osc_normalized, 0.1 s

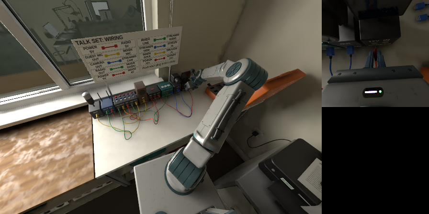R 610 -321 50, 50 6 -87, 11 -99 0, 11. Base. Camera -2 125 639, 62 -21 -75, -32 -95 0

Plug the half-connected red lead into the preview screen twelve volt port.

[0.006, -0.004, 0.005, 0.000, 0.000, 0.000, 1.00, 0.000, 0.000, 0.000]
